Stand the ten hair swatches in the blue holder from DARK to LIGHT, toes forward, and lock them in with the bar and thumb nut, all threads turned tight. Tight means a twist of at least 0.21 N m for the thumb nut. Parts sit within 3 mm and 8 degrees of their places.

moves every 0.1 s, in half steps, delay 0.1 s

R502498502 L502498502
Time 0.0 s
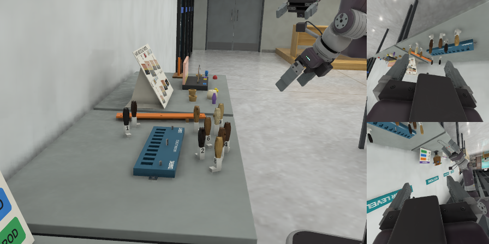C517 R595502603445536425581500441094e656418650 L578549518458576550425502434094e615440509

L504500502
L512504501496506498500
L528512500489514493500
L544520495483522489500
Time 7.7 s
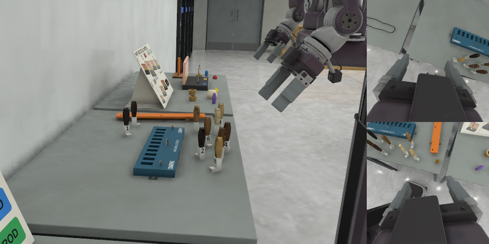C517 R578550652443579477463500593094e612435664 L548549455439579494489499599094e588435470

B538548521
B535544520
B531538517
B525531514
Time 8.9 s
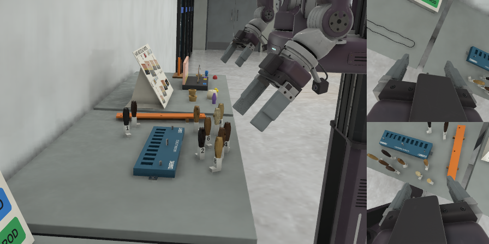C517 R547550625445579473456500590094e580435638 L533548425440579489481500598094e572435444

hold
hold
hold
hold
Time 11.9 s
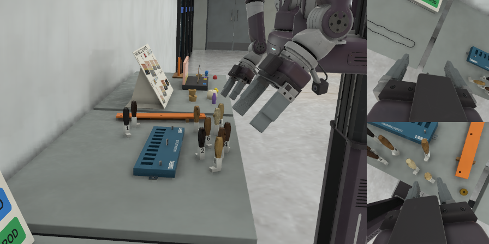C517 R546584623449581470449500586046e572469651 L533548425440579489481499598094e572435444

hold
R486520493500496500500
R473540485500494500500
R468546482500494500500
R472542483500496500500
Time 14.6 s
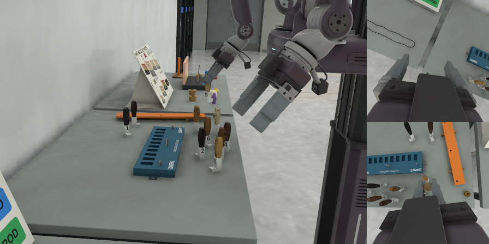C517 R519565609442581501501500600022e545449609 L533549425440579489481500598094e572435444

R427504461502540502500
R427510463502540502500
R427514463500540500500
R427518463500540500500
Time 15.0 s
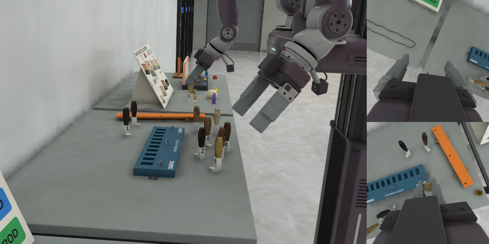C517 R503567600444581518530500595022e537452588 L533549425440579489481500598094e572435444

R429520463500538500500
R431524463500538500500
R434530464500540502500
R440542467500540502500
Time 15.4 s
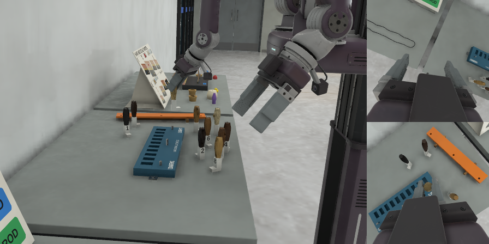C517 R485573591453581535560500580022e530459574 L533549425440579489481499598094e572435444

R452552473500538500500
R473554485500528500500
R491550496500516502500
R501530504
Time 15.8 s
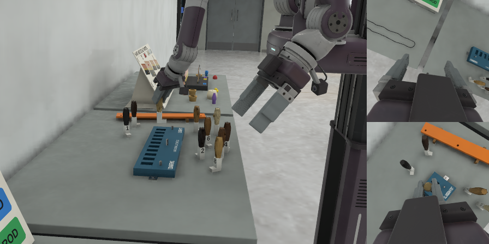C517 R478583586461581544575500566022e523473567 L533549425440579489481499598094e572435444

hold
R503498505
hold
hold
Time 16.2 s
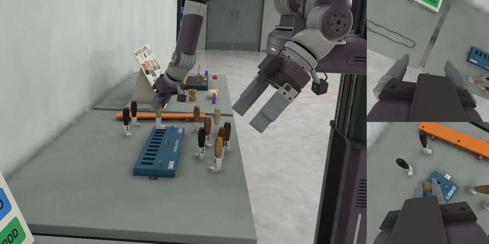C517 R478586586461580545576501565022e523474567 L533549425440579489481499598094e572435444

hold
hold
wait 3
R503496504
hold
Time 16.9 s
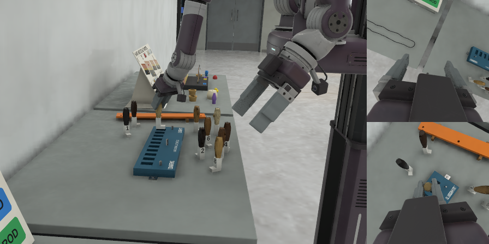C517 R478585586461580545576500565022e523474568 L533549425440579489481499598094e572435444

R503498504
hold
hold
R499508494500504500500
R496516489500506500500
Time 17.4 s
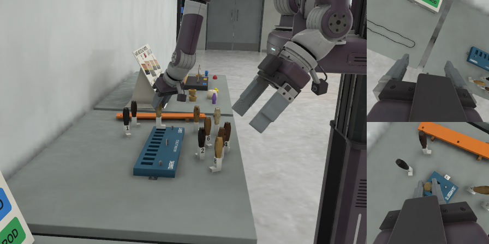C517 R478586586461580545576500565022e523475567 L533549425440579489481499598094e572435444

R498518490
R499514496
R502514500
R502514502
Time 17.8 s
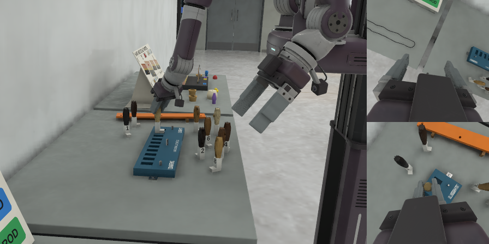C517 R477590584462580546577500563022e522478566 L533549425440579489481499598094e572435444

hold
hold
hold
hold
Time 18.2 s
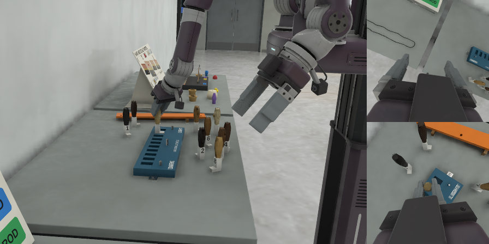C517 R477591584462581546577500563022e522480566 L533549425440579489481499598094e572435444

R502502502
R502508502500500500510
R502506502500500500507
hold
hold
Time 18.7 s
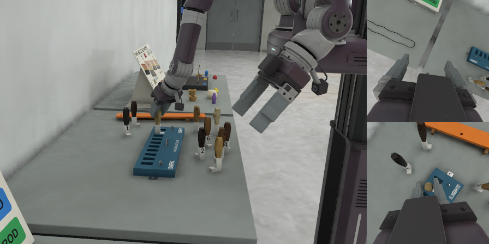C517 R477592584462580546577500563029e522481566 L533549425440579489481499598094e572435444

R502494502
R501468504500494500500
R495442507500486502500
R486434523502476502500
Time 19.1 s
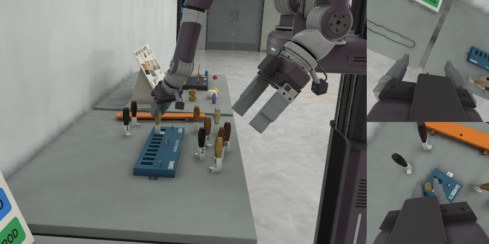C517 R477588585461580545575500566029e523475567 L533549425440579489481499598094e572435444

R478444541502466502517
R469464559503462504500
R467484568503462504500
R463498569501464504500
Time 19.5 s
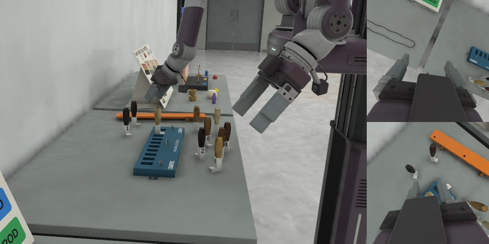C517 R472578594449579535557500582046e524468580 L533549425440579489481499598094e572435444

R463506569501464504500
R465512568501462504500
R468516564501462504500
R472516554501462504500
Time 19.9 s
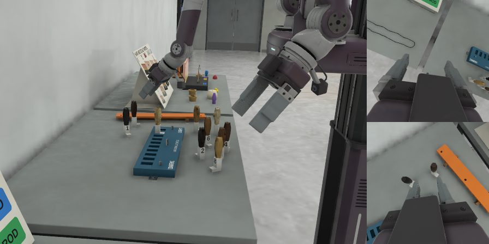C517 R463580609440577521532500595046e524472597 L533549425440579489481499598094e572435444

R478512543499464506500
R491506524499478504500
R500502508
R500498500500498500500
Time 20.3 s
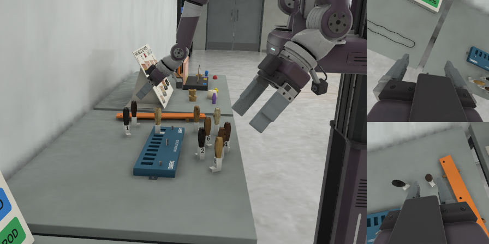C517 R459583616435575508513500599046e524475606 L533548425440579489481500598094e572435444

hold
hold
hold
hold
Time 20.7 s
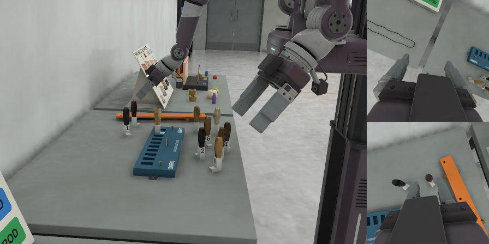C517 R459583616435576508512500599046e524475606 L533549425440579489481499598094e572435444

R487522505500504500500
R473542507500508500500
R467548509500508502500
R471542508500506502500
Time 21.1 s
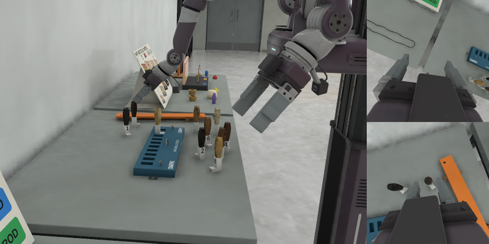C517 R454590617435576511516500599046e522484605 L533549425440579489481499598094e572435444

R477530507
R487518505500502500500
R495508503
hold
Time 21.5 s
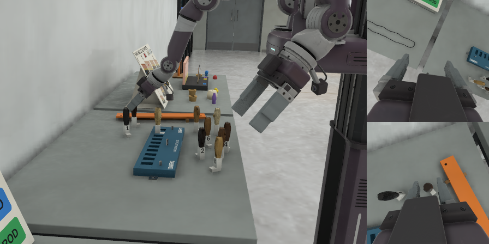C517 R451595618436576512518500598046e521490605 L533549425440579489481499598094e572435444

hold
R500498500500500500467
hold
R502500502
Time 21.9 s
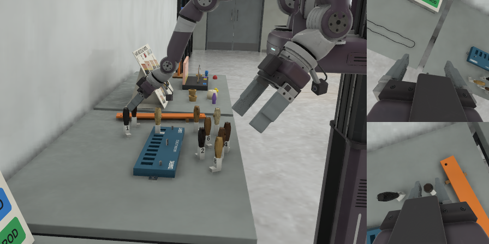C517 R450595618436576512518500598022e521491605 L533549425440579489481499598094e572435444

hold
hold
hold
R504478489500502500500
R509458474500506500500
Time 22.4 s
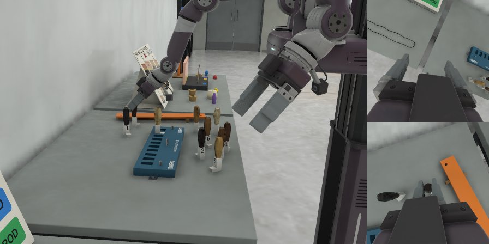C517 R451594617436576512518500598022e521489604 L533549425440579489481499598094e572435444

R515456444500510500500
R524468418500512500500
R526476405500512500500
R526482403500512500500
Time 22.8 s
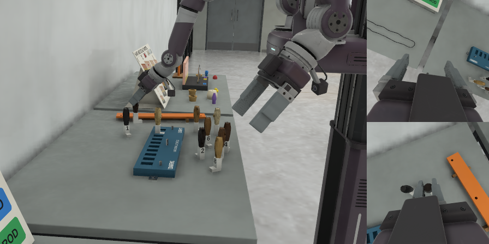C517 R455586599437576518527500596022e521480591 L533549425440579489481499598094e572435444

R526486403500512500500
R528486403500512500500
R528486405500512500500
R528488405502514500500
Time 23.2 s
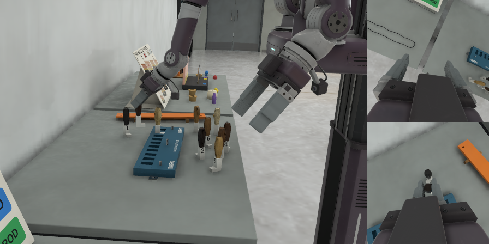C517 R460584580438575523535500594022e523476574 L533549425440579489481500598094e572435444

R526490405500514500500
R526488403500512500500
R528490405500512500500
R528490405500512500500
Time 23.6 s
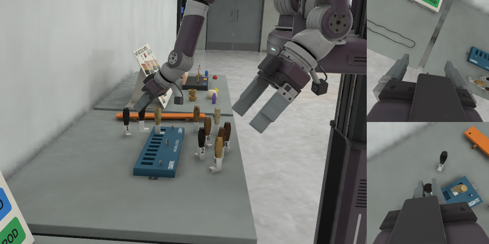C517 R466582559441575529544500590022e527476556 L533549425440579489481499598094e572435444

R526492405500512500500
R526496405500512500500
R526500407500514500500
R524506416498512500500
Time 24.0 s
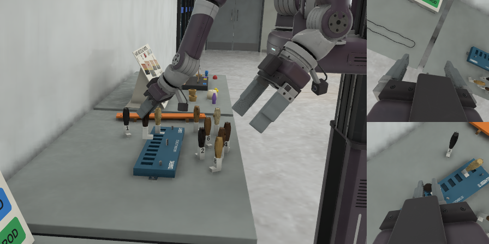C517 R471581538444575535553499585022e533480542 L533549425440579489481499598094e572435444

R517520444498508500500
R509532476498504500500
R503524495
hold
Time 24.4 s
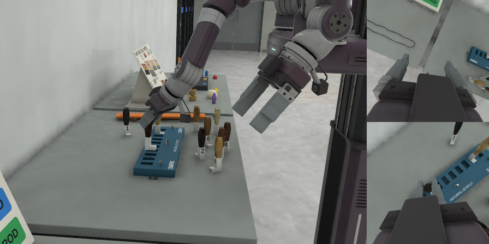C517 R473586530446575537556500583022e536487537 L533549425440579489481499598094e572435444

hold
hold
hold
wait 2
R502506502
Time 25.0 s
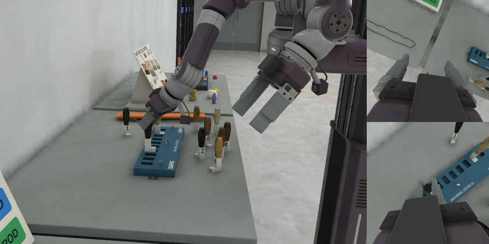C517 R473586530446576537556500583022e536487537 L533549425440579489481499598094e572435444

R504516499
R504522499
R502520502
R502512502
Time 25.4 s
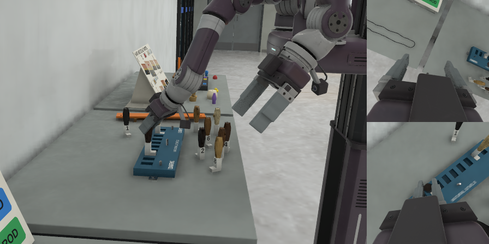C517 R473590530446575537556500583022e536492537 L533549425440579489481499598094e572435444

hold
hold
hold
R502502502
R502506502500502500510
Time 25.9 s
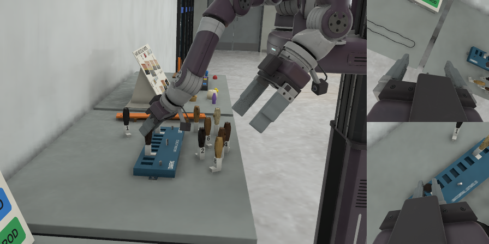C517 R473591530446576537556500583022e536493537 L533549425440579489481499598094e572435444

R502504502500502500507
R500500502500500500500
hold
R502492502
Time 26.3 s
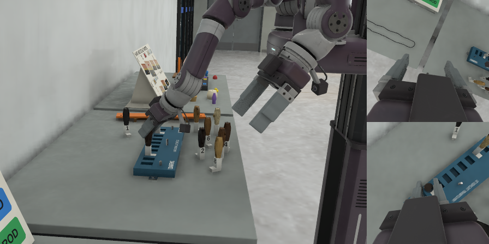C517 R473592530446576537556500583029e536494537 L533549425440579489481499598094e572435444

R502466502500494500500
R499438506500488500517
R494418522500482500500
R488414541500476500500
